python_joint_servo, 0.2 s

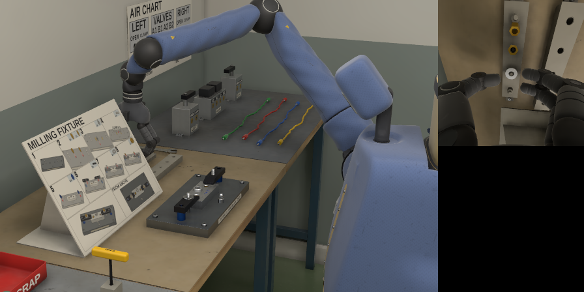R joints 140 21 -131 94 -68 42 -17, 800 -142 48, 4 -1 -100, -99 13 -4, 37, tips 0 -31 159, 15 29 160, -15 29 160. Torso joints 307. Base. Camera 134 1724 766, 19 -92 -33, -98 -21 2
arm.servo_j([2.445, 0.367, -2.281, 1.639, -1.187, 0.732, -0.305])
arm.gripper.move(0.037)
arm.move_thumb(0.000, -0.031, 0.159)
arm.move_index(0.015, 0.029, 0.160)
arm.move_middle(-0.015, 0.029, 0.160)
torso.move(0.307)
base.move(0.000, 0.000, 0.000)

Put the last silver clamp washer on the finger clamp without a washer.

arm.servo_j([2.429, 0.373, -2.275, 1.649, -1.180, 0.714, -0.285])
arm.move_middle(-0.015, 0.030, 0.160)
